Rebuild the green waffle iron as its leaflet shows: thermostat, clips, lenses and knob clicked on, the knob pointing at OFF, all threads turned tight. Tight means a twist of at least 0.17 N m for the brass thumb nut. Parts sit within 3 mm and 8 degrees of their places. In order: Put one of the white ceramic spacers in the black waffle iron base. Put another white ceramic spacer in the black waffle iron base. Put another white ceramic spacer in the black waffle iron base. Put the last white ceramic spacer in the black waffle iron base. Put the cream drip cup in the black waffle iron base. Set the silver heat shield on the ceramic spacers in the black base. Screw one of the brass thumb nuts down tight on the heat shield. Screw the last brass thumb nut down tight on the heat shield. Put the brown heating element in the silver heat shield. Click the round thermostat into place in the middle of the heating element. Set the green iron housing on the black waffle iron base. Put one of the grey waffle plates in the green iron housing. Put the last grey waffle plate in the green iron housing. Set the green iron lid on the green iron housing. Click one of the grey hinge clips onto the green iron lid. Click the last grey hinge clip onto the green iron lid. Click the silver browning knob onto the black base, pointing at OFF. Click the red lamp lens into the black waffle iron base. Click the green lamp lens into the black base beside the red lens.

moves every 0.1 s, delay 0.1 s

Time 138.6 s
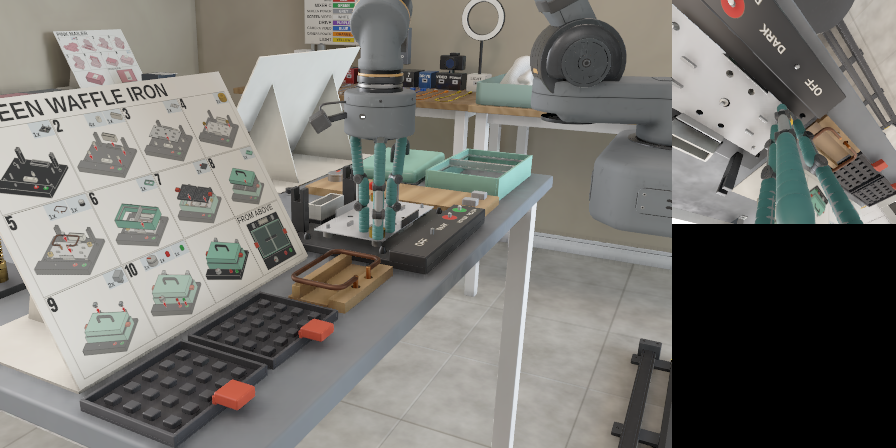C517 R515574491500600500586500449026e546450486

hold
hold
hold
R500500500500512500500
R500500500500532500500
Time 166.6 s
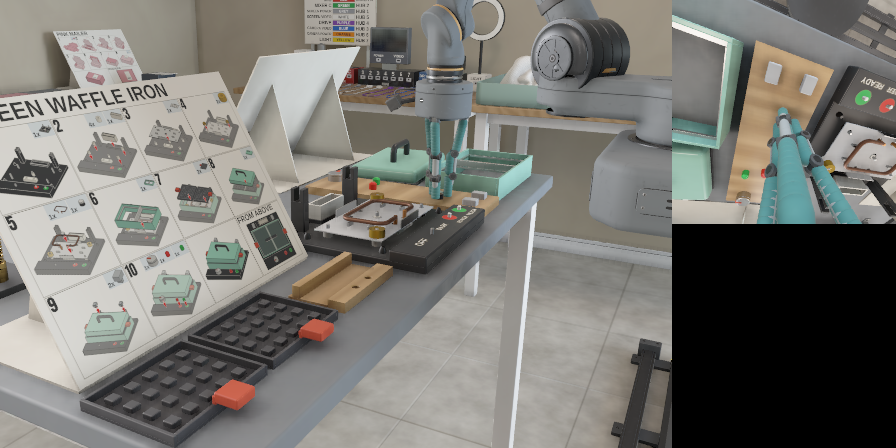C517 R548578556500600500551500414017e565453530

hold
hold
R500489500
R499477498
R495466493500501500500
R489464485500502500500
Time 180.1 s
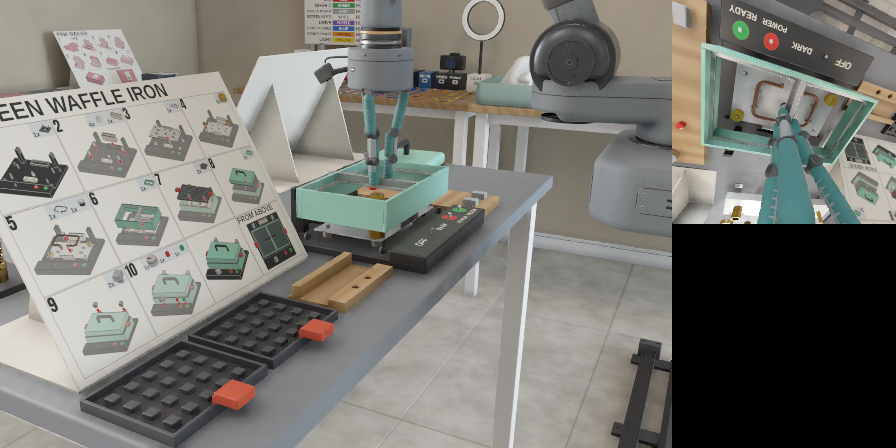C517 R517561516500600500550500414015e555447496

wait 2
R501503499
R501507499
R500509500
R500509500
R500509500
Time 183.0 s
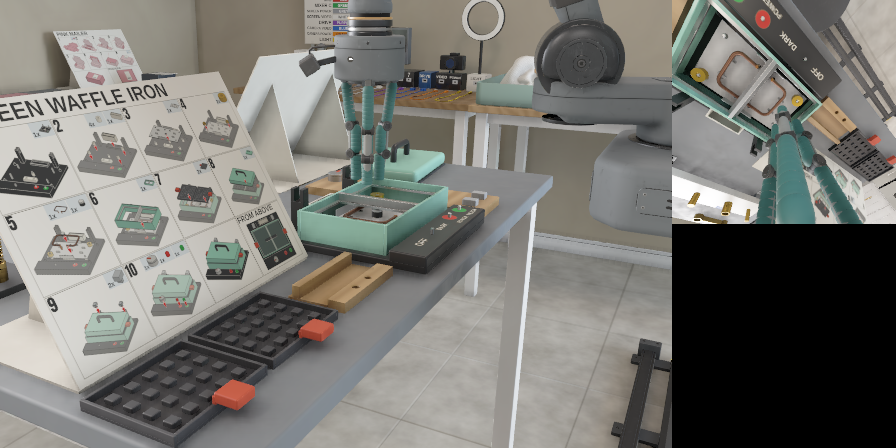C517 R510556496500600500586500448024e556446485

R486500450499464500500
R485500450499465500500
R485500450499465500500
R485500450499465500500
R486500450499465500500
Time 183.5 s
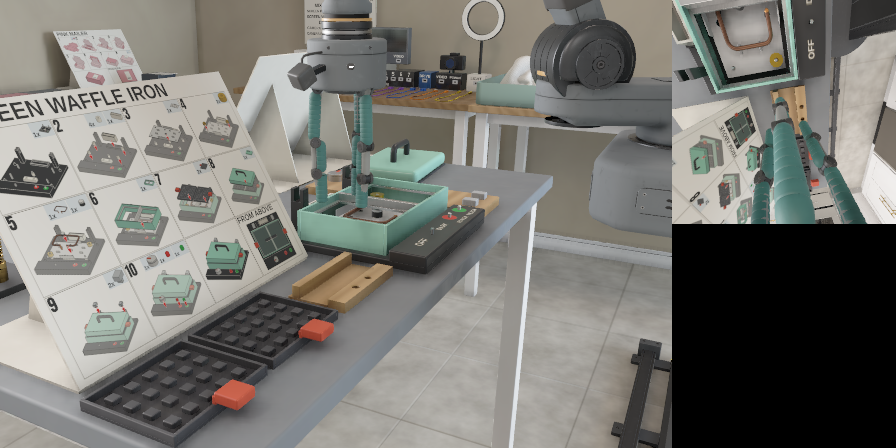C517 R502556469501600501599499513051e550448473

R485500451499465501500
R485500450499465501500
R485500450499465500500
R485500450499465500500
R485500451499465500500
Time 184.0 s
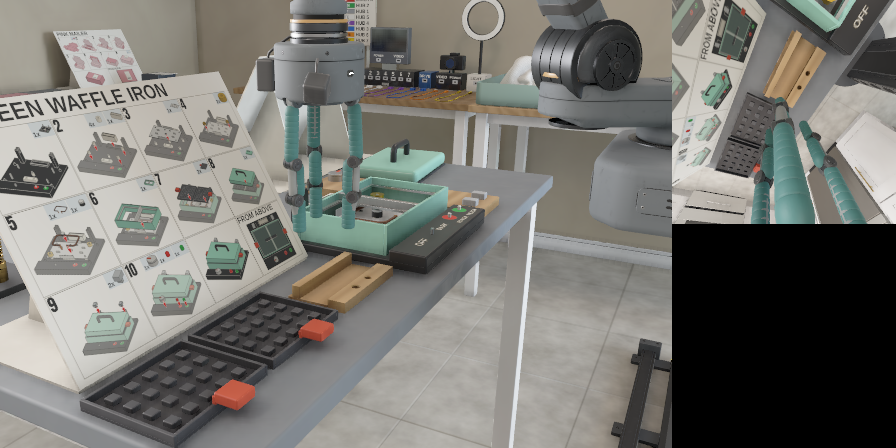C517 R494556442501600501571499571051e542453458

R485500450499464501500
R485500450499464501500
R485500450499465501500
R485500450499465500500
R484501450499465500500
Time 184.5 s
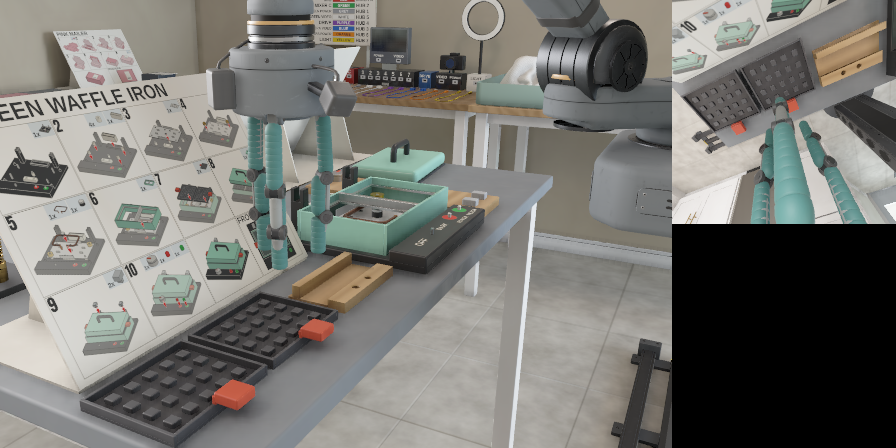C517 R486556418501600501518499598051e534464442

R484503451499465501500
R485507454499467501500
R489517466500476501500
R492526480500486501500
R495525492499494501500
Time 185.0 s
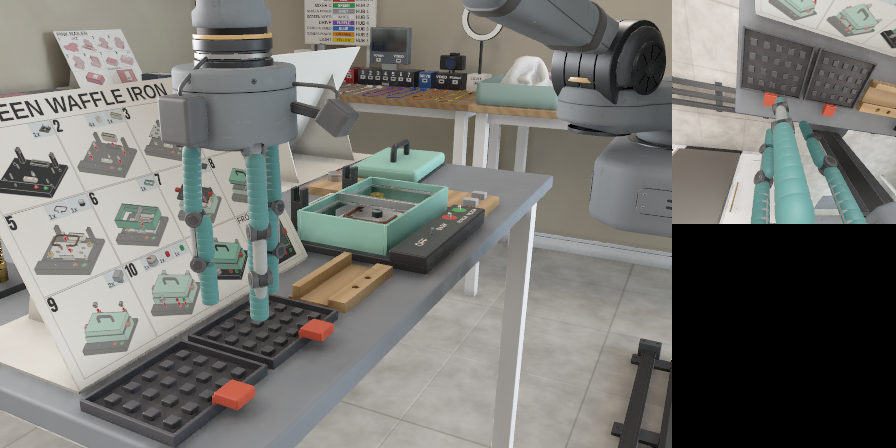C517 R478558393501600500457500590051e527485423

R497519498499498501500
R499510500
hold
hold
hold
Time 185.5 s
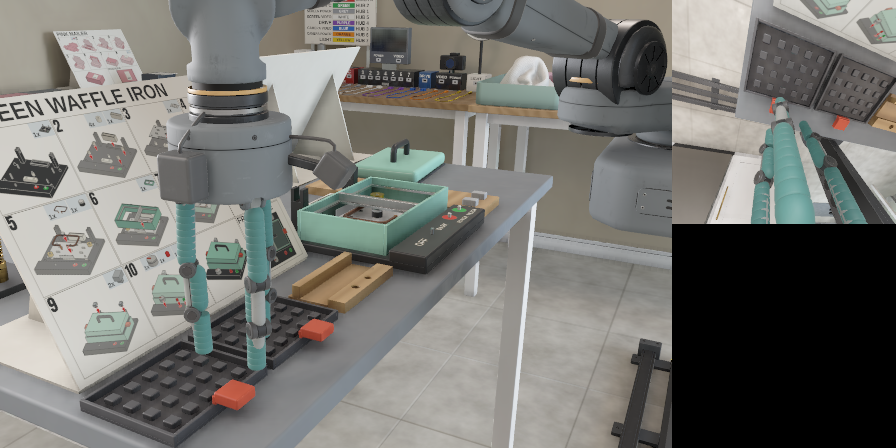C517 R477568389500600500449500586051e526490422

R499500500
hold
hold
hold
R500508501
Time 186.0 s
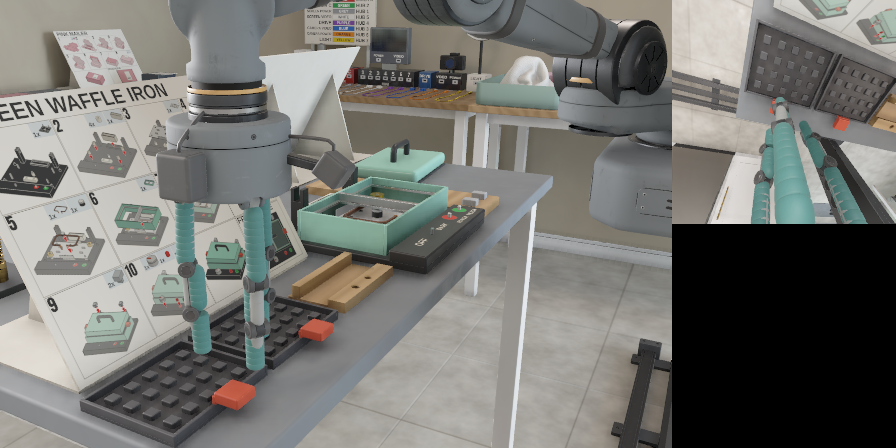C517 R477568389500600500449500586051e526490422

R500516502500501500500
R499520502
R499519501
R500517500
R500515499
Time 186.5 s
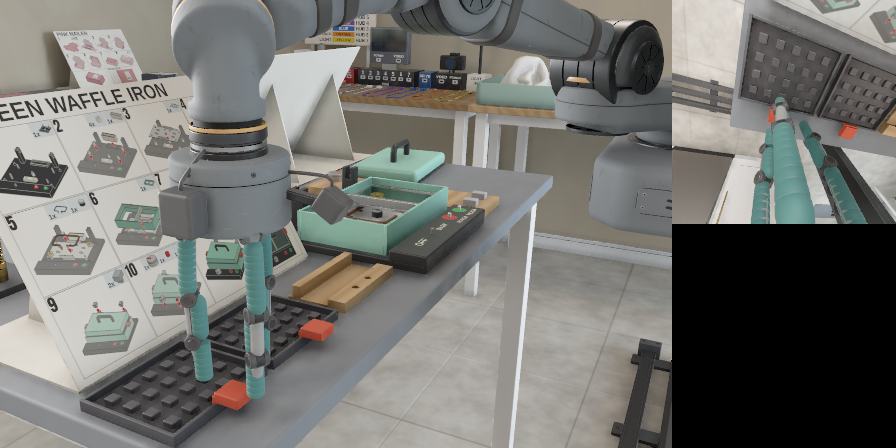C517 R477577390500600500450500587051e525492422

R499508500
hold
R500500500
R500500500500500500471
R500500500
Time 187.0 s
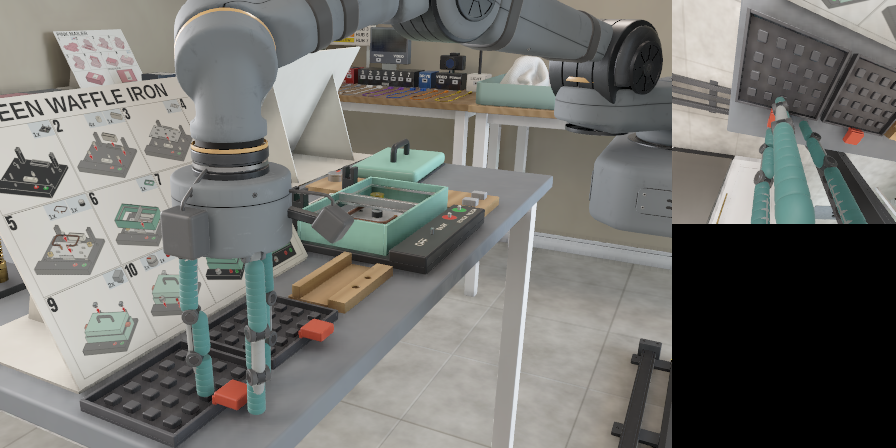C517 R477580390500600500450500587051e525494422

hold
hold
hold
hold
hold
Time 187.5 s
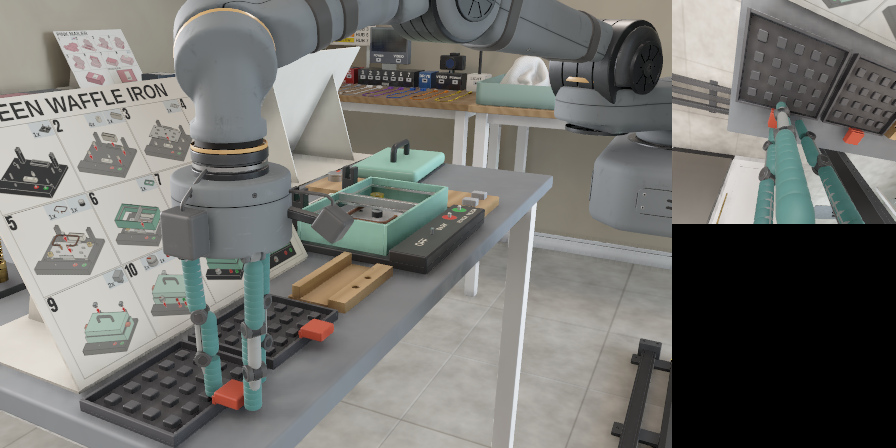C517 R477580390500600500450500587035e525494422

hold
R500488500
R500474501
R500459503500501501500
R503452507500503501500
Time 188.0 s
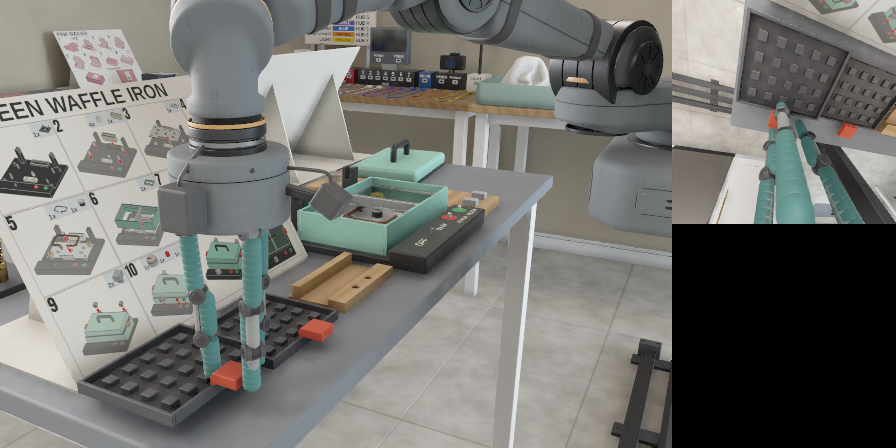C517 R477573390500600500450500587035e525492422

R505452516500508500500
R507457526501512500500
R508468534501515500500
R510479538500517500500
R511490540500518500500e513467528
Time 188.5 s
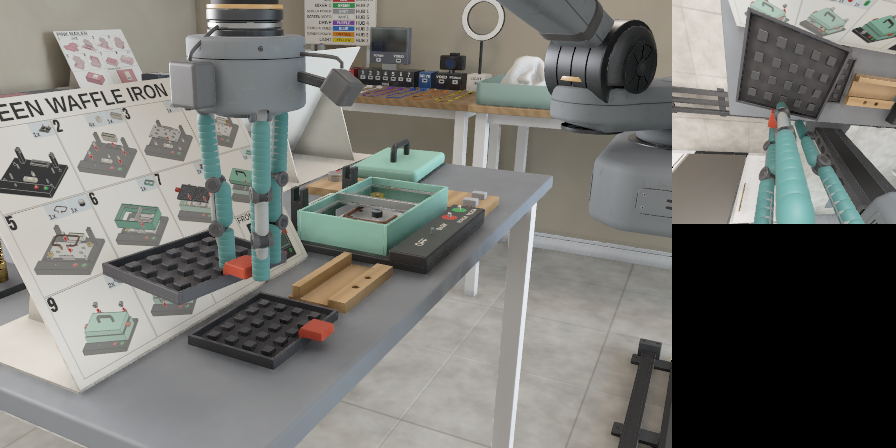C517 R480552402500600500468500595035e530474431

R511496540501518500500
R512499538501519499500
R511499539501519500500
R510499541501518500500
R510498540500518500500
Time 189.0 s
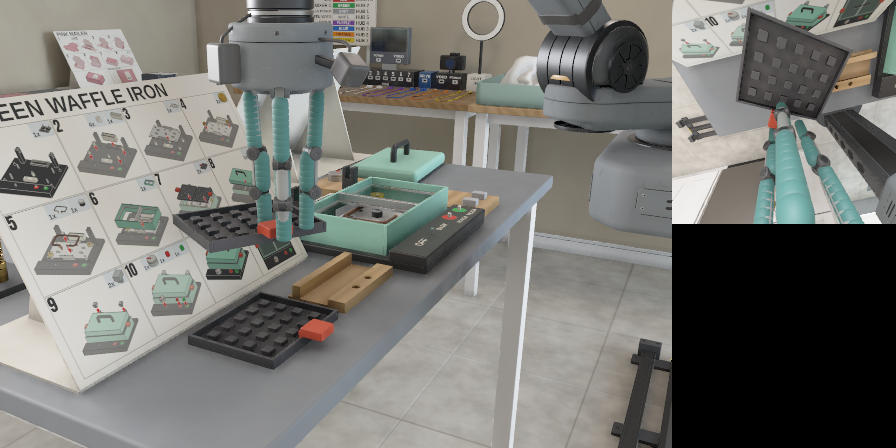C517 R486550423500600500503500600035e537460446

R511499539500518500500
R511499539501518499500
R510499540501518499500
R510499539501518500500
R511499539501518500500
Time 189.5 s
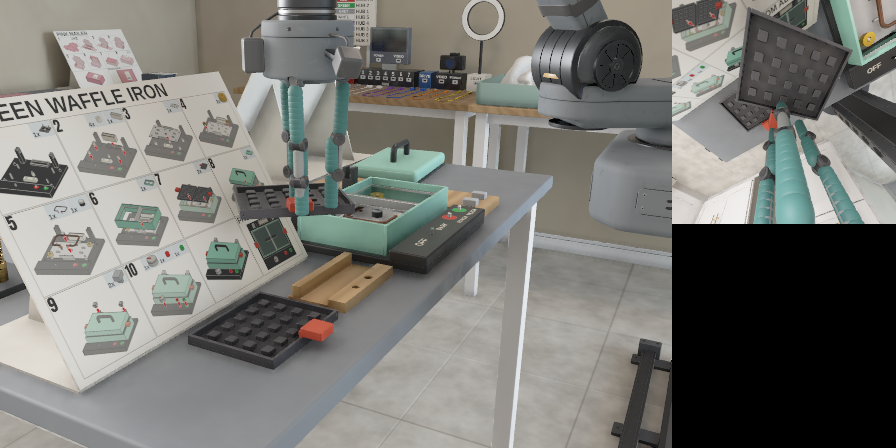C517 R492550444500600499536501593035e543453460

R511499539501518500500
R510499539501518499500
R510499539501518499500
R510499539501518500500
R510499539501518500500
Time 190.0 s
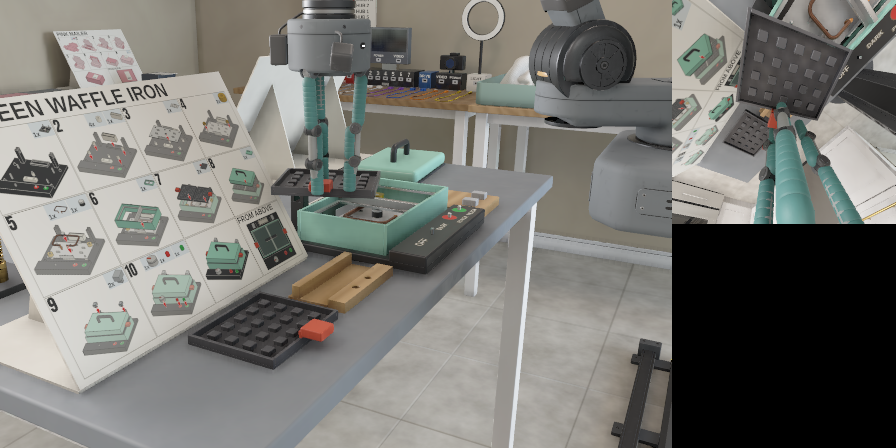C517 R498550465500600499565501576035e549448471

R510499539501518500500
R510502538501518499500
R508511530501514499500
R505520521501509500500
R503522510502505500500
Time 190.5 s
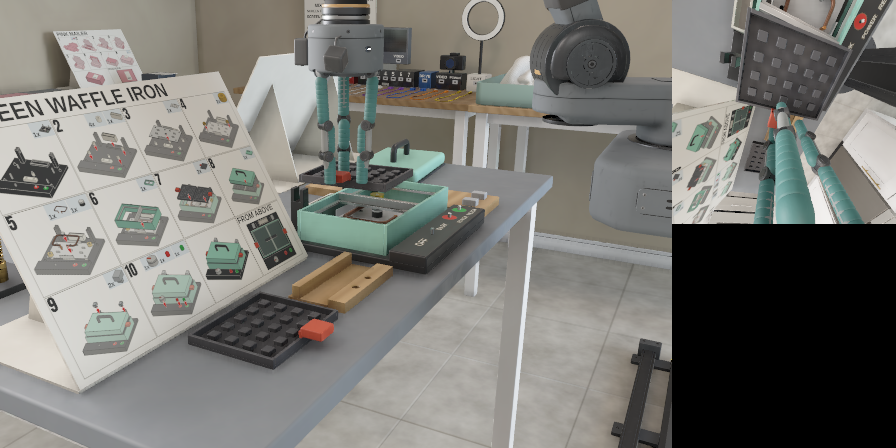C517 R503553484500600499585500553035e553447481

R501517503
R501509499501500500500
hold
hold
hold
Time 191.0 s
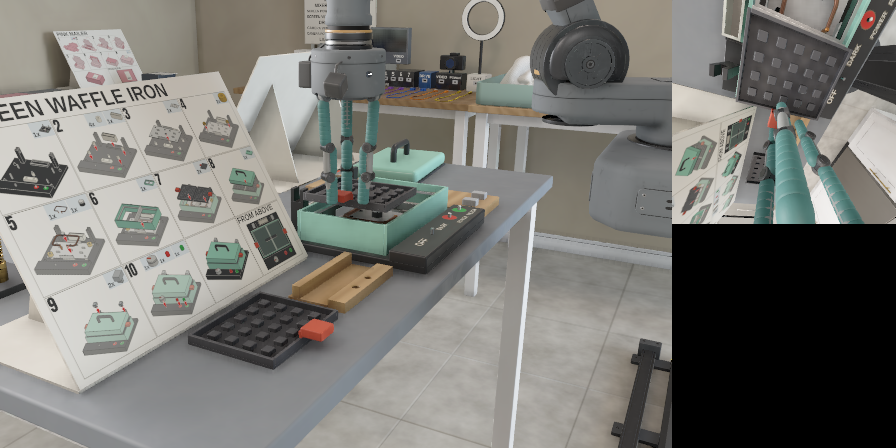C517 R503560485500600500586500551035e549448482

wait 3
R499500501501501501500
R499500500500501503500
R499501500500501504500
R499501500500501504500
R500503500500501503500
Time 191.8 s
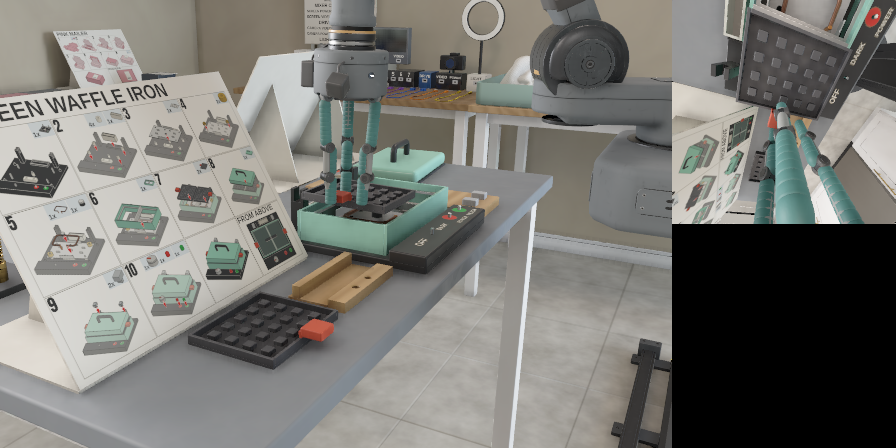C517 R503560485497600499586503550035e551448482

R500505500
R502504501
R503501501500500499500
R503500501
R501501500501500498500
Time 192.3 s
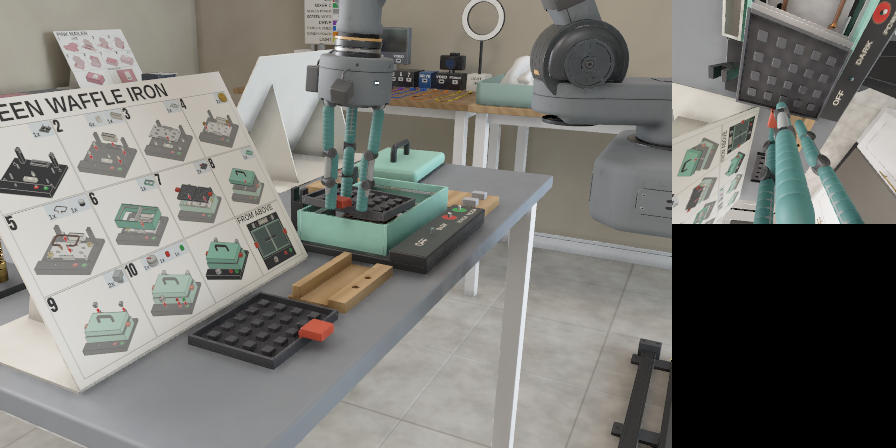C517 R503562485493600499587506549035e551447482

R500503500502500496500
R499506500502500495500
R499507500502500496500
R499506499
R499505499501500499500
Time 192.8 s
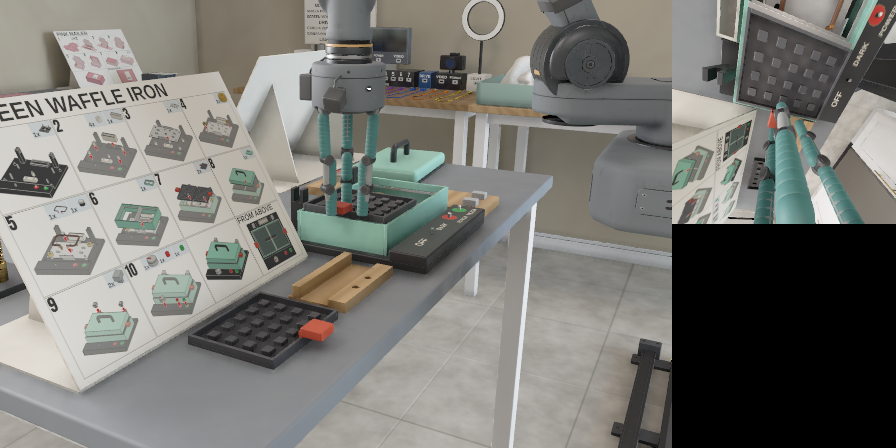C517 R503565485500600500587500549035e546450482

R499504500
hold
hold
hold
R500500500500500500510
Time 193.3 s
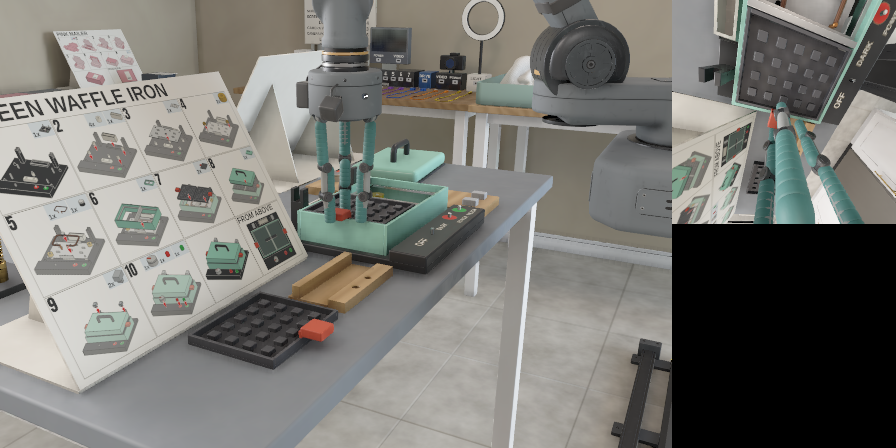C517 R503567485501600501587499549035e544451481

R500500500500500500508
hold
hold
hold
hold
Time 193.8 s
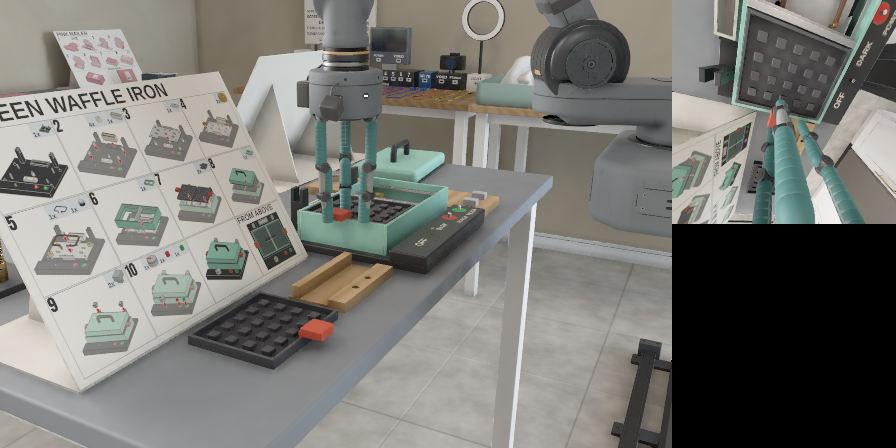C517 R503567485501600501587499549043e544451481

R500487499
R500475496500499500508
R498472483500496500500
R496477467500493500500
R493487454500490499500
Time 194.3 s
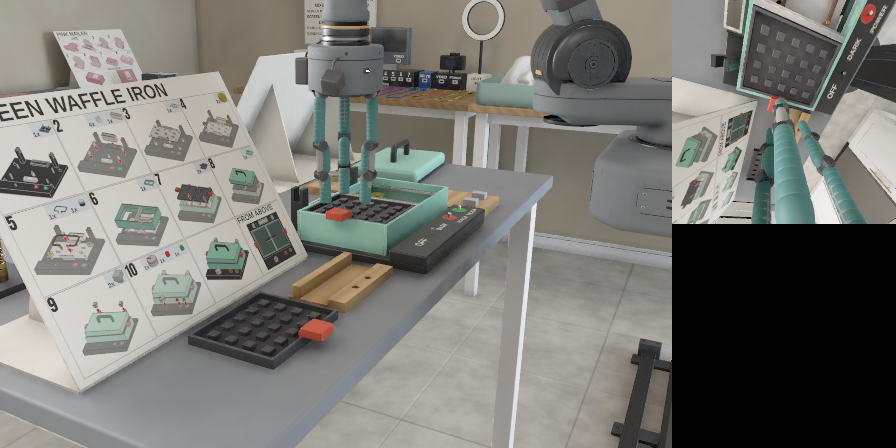C517 R502557481500600501585500552051e549448480

R492496447500488499500
R493501446500488500500
R493500446499488500500
R493500446499488500500
R492500446499488500500
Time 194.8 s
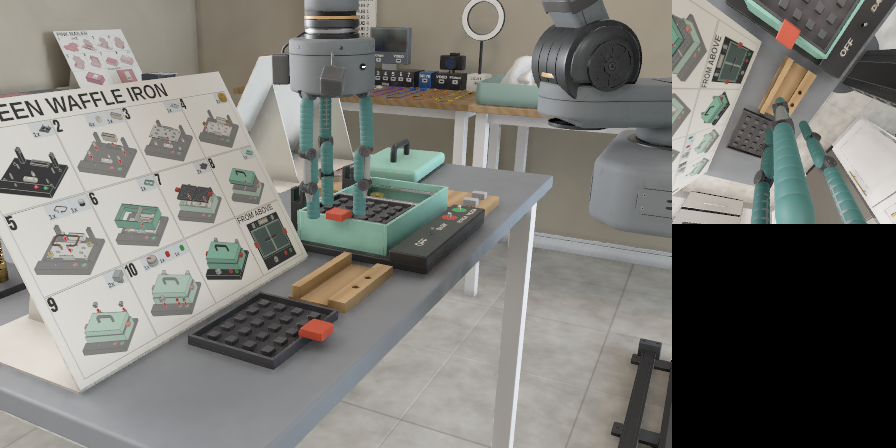C517 R498555453501600501572499569051e547450465

R492500446499488501500
R492500446499488501500
R493503448499488500500
R493509451499489500500
R495519464499492501500
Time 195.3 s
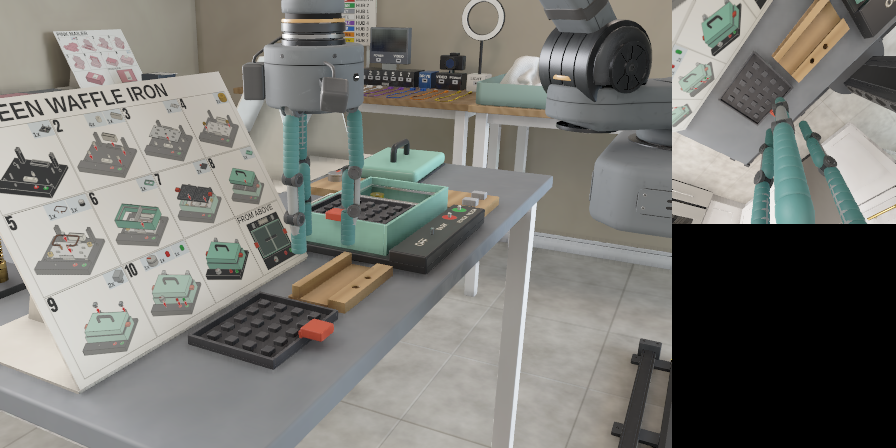C517 R493556424501600501555499584051e541456448

R497527479499496501500
R498526492
R498520498
R500511500
hold
